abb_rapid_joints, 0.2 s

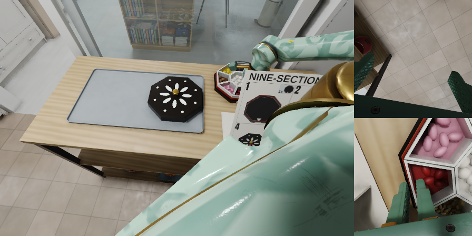R joints 97 104 -119 111 -122 72 -54, 278 -536 43, 0 0 -100, 69 -72 0, 12. L joints 15 85 -20 129 107 -100 72, 342 384 121, 0 0 -100, 0 100 0, 110. Torso joints 289. Base. Camera 138 -45 550, 40 -34 -85, -65 -76 0
T_ROB_R: MoveAbsJ [97.5,103.9,-119.1,110.9,-121.7,72.2,-53.7], vmax, fine, tool0;
T_ROB_R: g_MoveTo 11.9;
T_ROB_L: MoveAbsJ [15.4,84.5,-20.1,129.4,107.4,-99.5,72.1], vmax, fine, tool0;
T_ROB_L: g_MoveTo 110.0;
Set_torso [289.0];
Set_base [0.0,0.0,0.0];

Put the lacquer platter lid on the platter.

T_ROB_R: MoveAbsJ [97.3,104.7,-117.5,111.6,-121.9,73.9,-54.7], vmax, fine, tool0;
Set_base [-0.1,-0.2,0.0];
